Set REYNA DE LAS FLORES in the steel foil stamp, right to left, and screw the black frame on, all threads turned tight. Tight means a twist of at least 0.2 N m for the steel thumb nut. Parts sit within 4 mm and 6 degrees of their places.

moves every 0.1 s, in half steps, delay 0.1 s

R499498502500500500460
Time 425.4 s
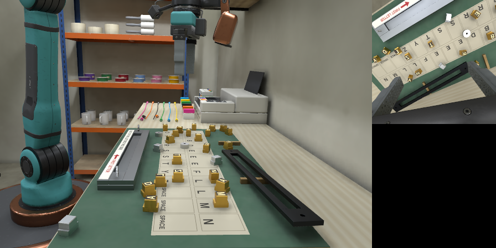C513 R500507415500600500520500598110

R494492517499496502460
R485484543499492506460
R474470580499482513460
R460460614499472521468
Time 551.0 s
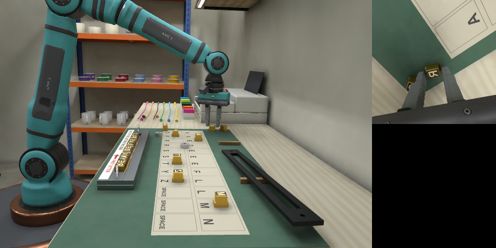C513 R528560501500600499406500534028

hold
hold
hold
R498498499501500498472
hold
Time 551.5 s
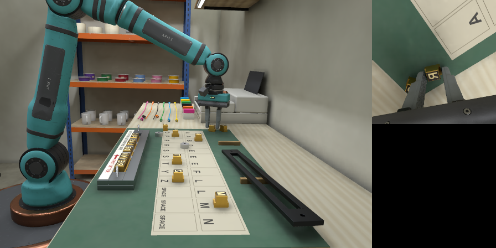C513 R528560501500600499406500534028

hold
hold
R498492499
R498468499
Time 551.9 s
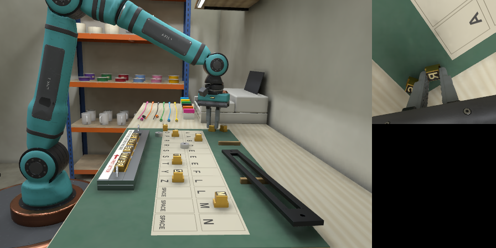C513 R528560501500600500406500534019

R492438495500498500500
R461420476500494500500
R425420451500488500500
R393444426500482500500
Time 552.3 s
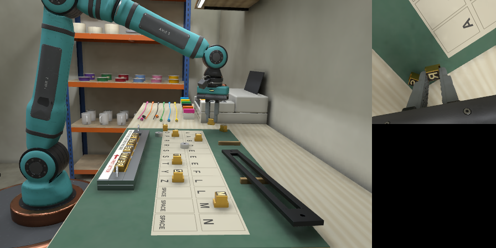C513 R525552500500600500405500532019

R371468413500478500500
R360486406499476502500
R355494403499474502500
R355498403499474502500
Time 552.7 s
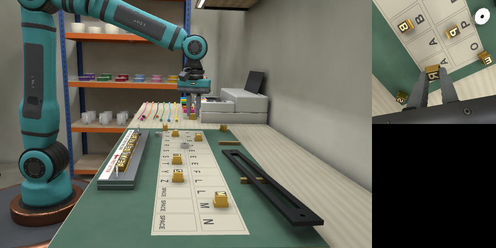C513 R503547485501600500402501519019

R355498400499472502500
R354500402499474502500
R355500403499474502500
R360508406499478502500
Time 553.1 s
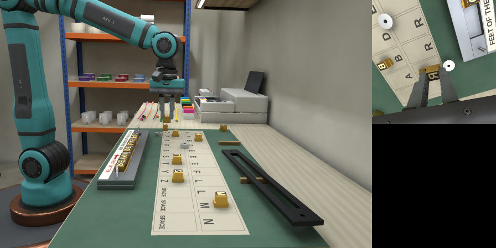C513 R483547472500600501400500506019

R373518412497480501500
R407532433497486501500
R445542456
R476536478499496502500
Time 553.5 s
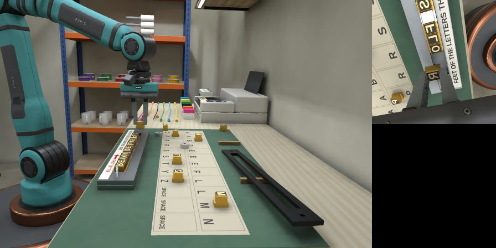C513 R464551459501600500400501496019

hold
hold
hold
hold
R498504499
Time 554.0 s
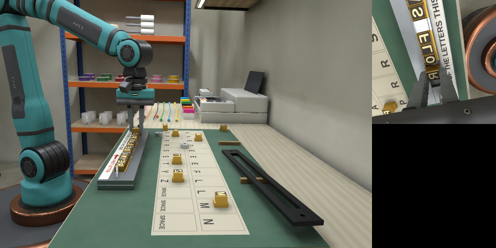C513 R463554457500600500400500495019

R498510496
R499516494
R499520494
R499516494
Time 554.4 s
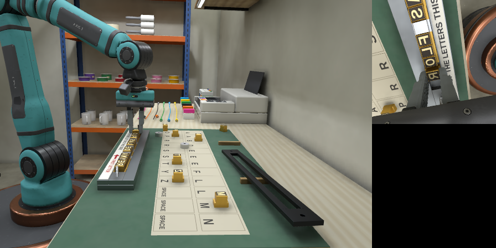C513 R463556457500600500400500495019

R499510494
hold
hold
hold
R498498499
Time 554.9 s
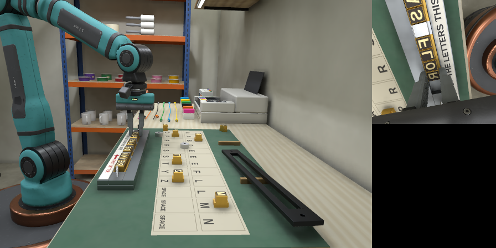C513 R463557456500600500400500495019

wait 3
R498498499500500500513
hold
hold
R499498502
R500488504500502500500
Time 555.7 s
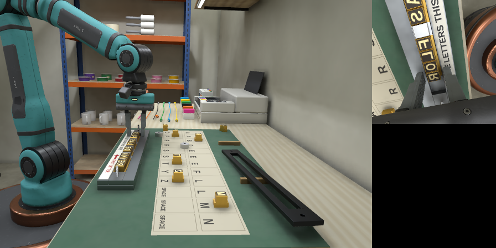C513 R463558456500600500400500495032

R502466508498510499500
R510448525498528499500
R525450555498556499500
R539464585500584500500
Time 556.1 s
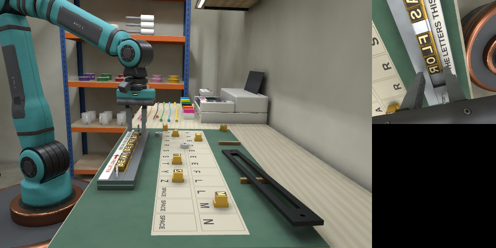C513 R464553458500600500400500503032

R547482602500604500500
R548492608501614498500
R548496608501618498500
R548498608501618498500
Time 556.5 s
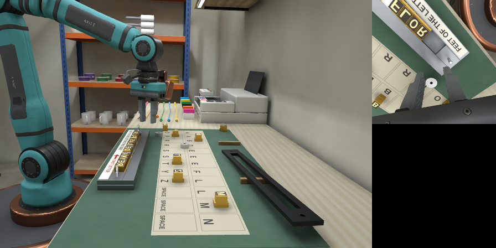C513 R472550473500600499416500554032

R549500611501618498500
R552504617501616498500
R547510607501596498500
R536516586501568498500
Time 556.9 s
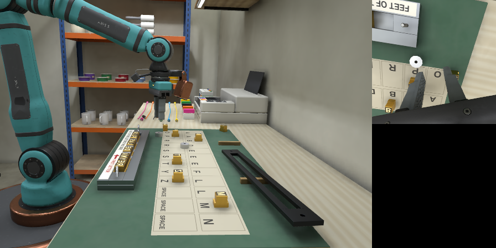C513 R481550492500600499470501595032

R523518554503540499500
R511512528
R504504512
hold
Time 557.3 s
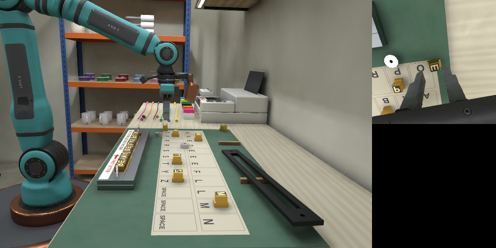C513 R484552499500600500487500599032

hold
hold
R498516499
R498532499
R498544499
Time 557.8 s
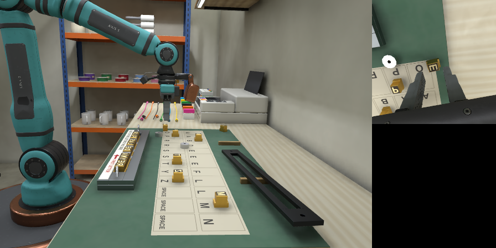C513 R484554499500600500487500599032

R500542500
R497528501
R497514501
hold
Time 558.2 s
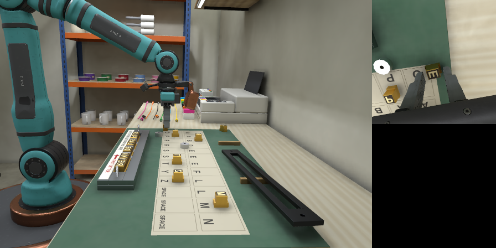C513 R484560499500600500487500599032

hold
hold
R500498500498500499468
hold
hold
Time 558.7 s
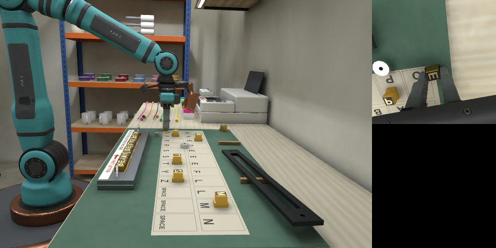C513 R484560499500600500487500599020

hold
R498482499500498500500
R498454499500494500500
R487428483500474500500
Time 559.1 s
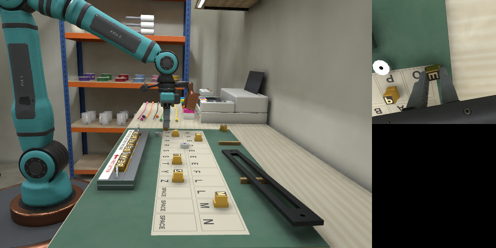C513 R484558499500600500486500599019

R470420450500440500500
R454430422500408500500
R443456403500388500500
R440478396500382500500
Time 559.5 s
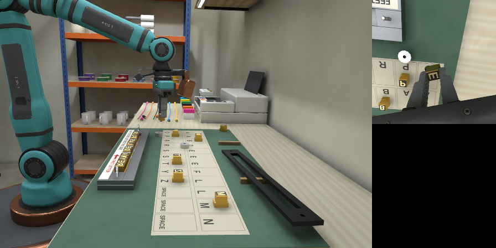C513 R479548490501600500449500586019

R440492396499380502500
R441498398499380502500
R441506395499382502500
R440516392499386502500
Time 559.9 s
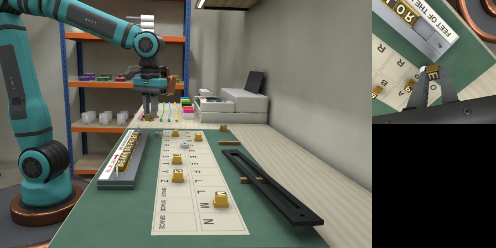C513 R469547474500600501407500538019

R452530411497410501500
R467540439497436501500
R484538469
R494526487500484500500
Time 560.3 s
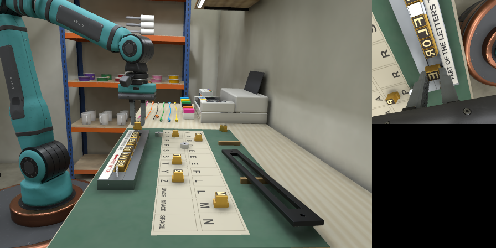C513 R463551463500600500400500499019

R498510496500494500500
hold
hold
hold
R498504499
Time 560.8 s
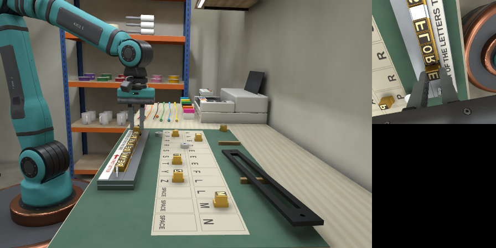C513 R463554462500600500400500495019

R498510496
R499516494
R499518494
R499516494
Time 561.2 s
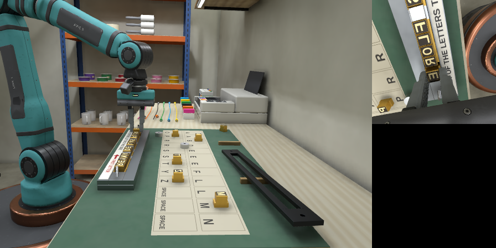C513 R463556461500600500400500495019

R500510493
R499502494
hold
hold
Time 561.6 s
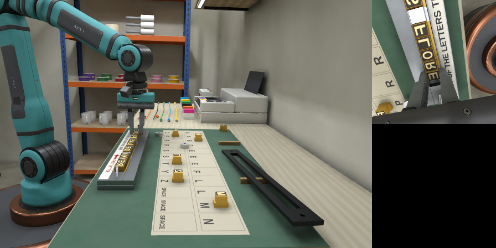C513 R463557460500600500400500495019

R498498499
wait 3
R498498499500500500513
hold
hold
R499498502
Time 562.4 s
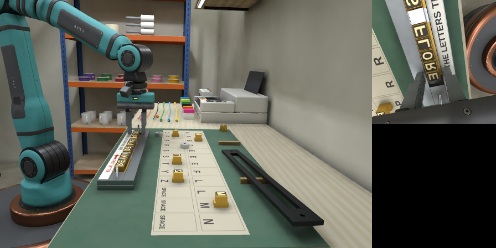C513 R463557460500600500400500495032

R499496502
R504478505498502499500
R514454508498506499500
R547448527500518500500
R588456548500532500500
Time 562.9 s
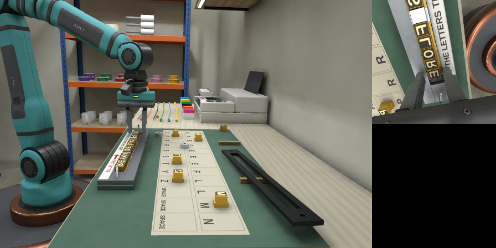C513 R464554461500600500400500496032

R625476568500544500500
R642488579500554500500
R646496586501560498500
R648498587501564498500
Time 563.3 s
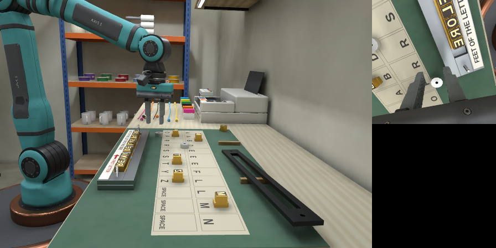C513 R480550469499600499401500516032

R648498587501566498500
R649498586501568498500
R649498586501566498500
R649500586501564498500
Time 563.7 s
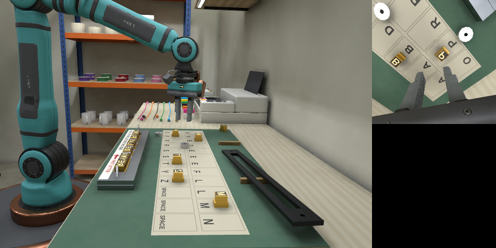C513 R506549483499600500415500553032

R646502584501558498500
R639504579501550498500
R614510566501538498500
R583518549501524498500
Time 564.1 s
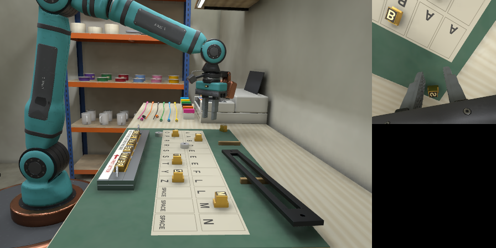C513 R529550496499600500435500576032

R548516530
R522510514499506497500
hold
hold
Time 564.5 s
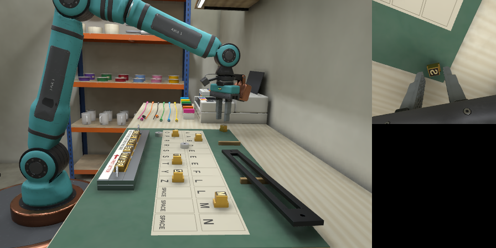C513 R537552501499600500441500581032

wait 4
R499496497
hold
hold
hold
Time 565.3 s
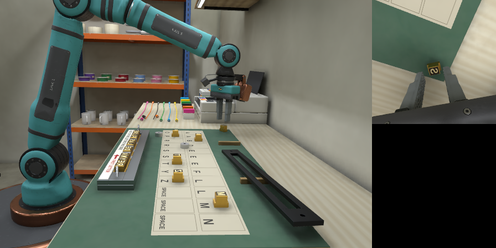C513 R538553501500600499442501581032

R498516499
R498532499500502500500
R498544499500504500500
R497542498
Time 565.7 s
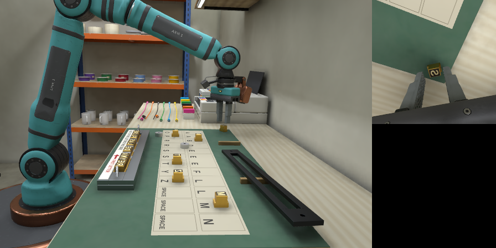C513 R538557501500600499442500582032

R497528498
hold
hold
hold
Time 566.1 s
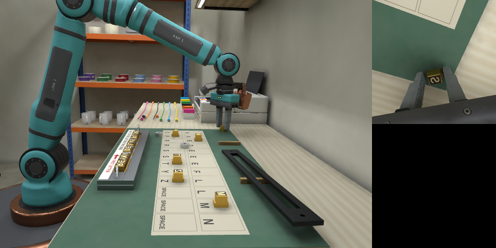C513 R538560500500600499443501582032

hold
R497498501500500500468
hold
hold
hold
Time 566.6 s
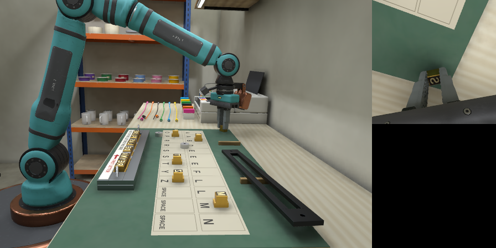C513 R537560501500600499443501582019

R498480499502502501500
R498448499502504501500
R475424487500522500500
R436416467501552498500
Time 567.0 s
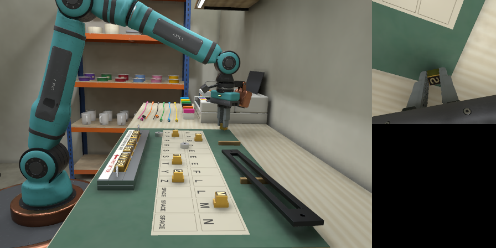C513 R537555500500600500446500584019

R392432447501584498500
R361458432501610498500
R348480427500624500500
R346492426499634502500
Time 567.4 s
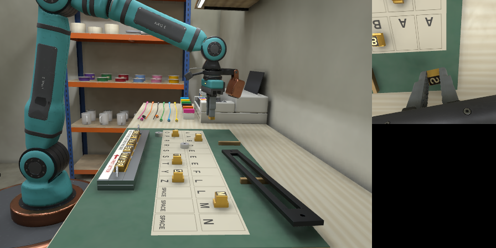C513 R522547493501600501485500599019

R346496426499638502500
R348498427499640502500
R346498426499638502500
R343500423499638502500
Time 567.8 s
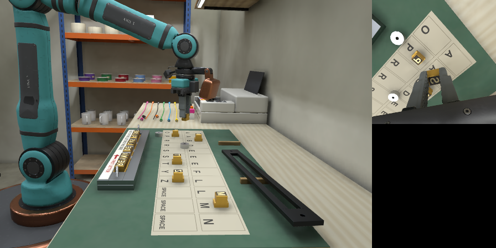C513 R498547482501600501556499583019

R343500423499630502500
R344502424499618502500
R364508434499594502500
R397518450499566502500
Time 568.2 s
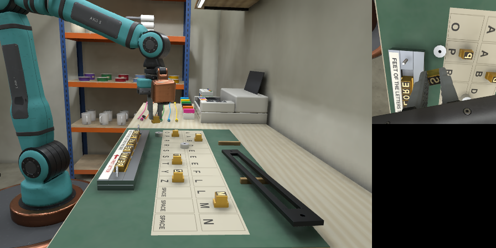C513 R474547470501600501596499528019

R433522468499538502500
hold
hold
R494500499
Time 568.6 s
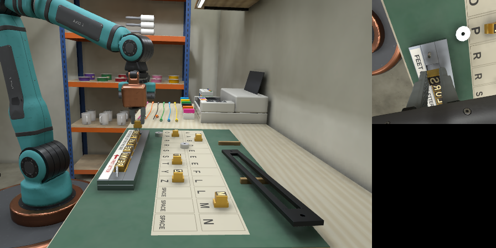C513 R463550465500600500600500506019

hold
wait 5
R499504502
R499510502
R499516502
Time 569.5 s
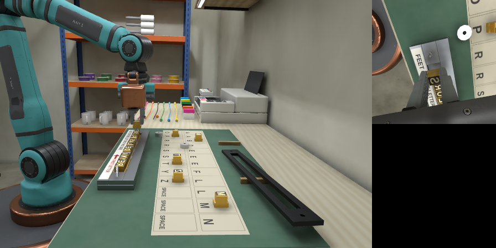C513 R463550465500600500600500505019

R499520502
R499520502
R497520501
R497522501
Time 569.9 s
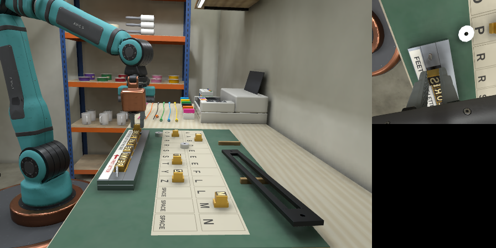C513 R463553465500600500600500505019

R497522501
hold
hold
hold
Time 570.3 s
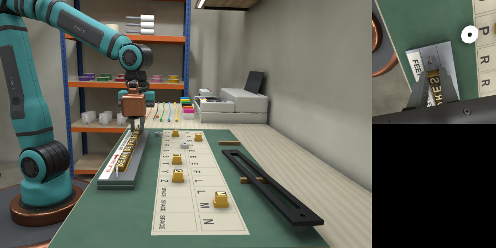C513 R463557465500600500600500505019

hold
R498500499498500499538
hold
hold
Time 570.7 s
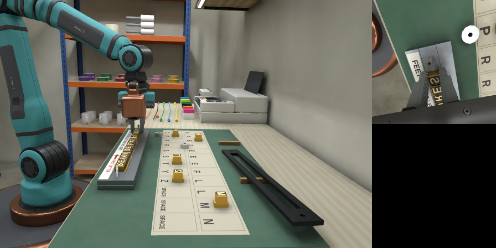C513 R463558465500600500600500505040

R499498502
hold
hold
R500492500
R501470498500494500500
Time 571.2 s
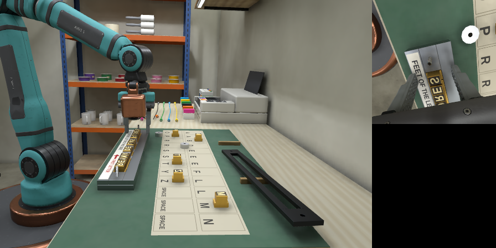C513 R463557465500600500600500505057

R508446491500484500500
R539440463500454500500
R574450433499424502500
R601470410499396502500
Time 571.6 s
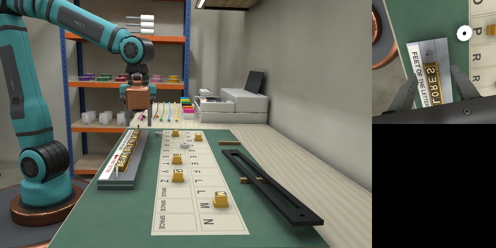C513 R467550461500600500597500524057

R612486400498380503500
R607494399497372501500
R604498405497370501500
R599498409497368501500
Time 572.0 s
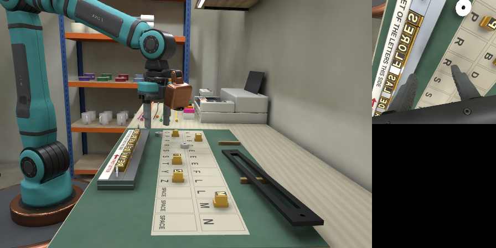C513 R484548445499600499562501579057

R597498412498368503500
R594498413498368503500
R593498414498368503500
R593498414498368503500
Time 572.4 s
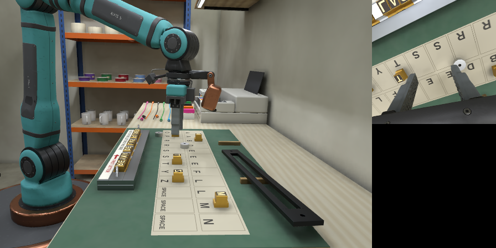C513 R498548433499600498504503600057

R593498414498370503500
R596498414500370504500
R599498413499370506500
R603498406499368506500
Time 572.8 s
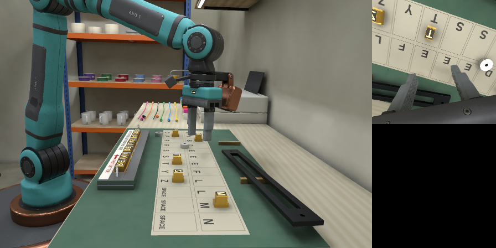C513 R513548419499600496438502578057

R608498402499370506500
R610498399499376506500
R607500404499388506500
R590504419500416504500
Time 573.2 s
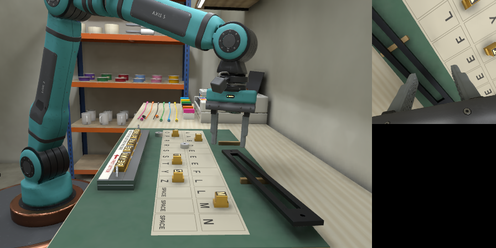C513 R532548402498600495401499513057

R567506441499444502500
R540506466499470502500
R519502484
hold
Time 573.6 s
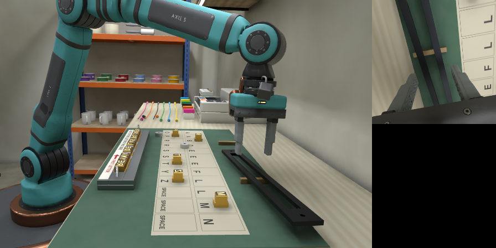C513 R540549394498600495401497488057

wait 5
R498496503
hold
hold
R498516503
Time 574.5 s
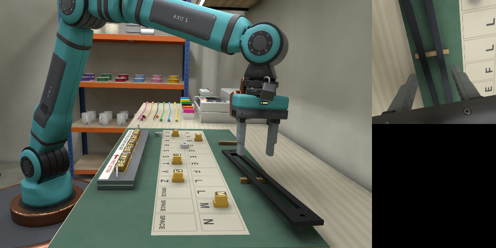C513 R540549394498600494401497488057

R499534502
R499548502
R498548499
R497540501
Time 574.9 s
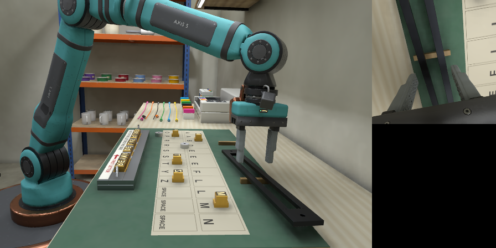C513 R541555394498600494401497488057

R497532501
R497520501
hold
hold
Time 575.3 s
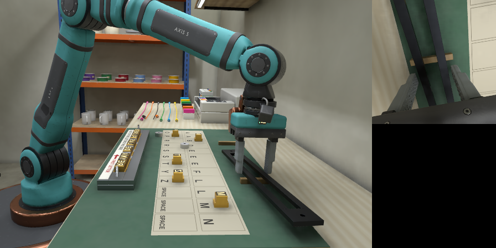C513 R540560393498600494401497488057

R499498502
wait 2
R499498502500500500460
R499498502500500500460
R499498502500500500460
